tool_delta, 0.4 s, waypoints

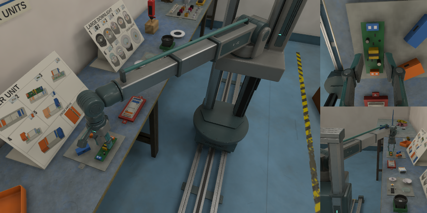R -228 722 488, 0 100 0, -94 0 35, 37. Base. Camera 780, 0 72 69, 100 0 0

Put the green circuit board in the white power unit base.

R501500522500500500500 B500500500
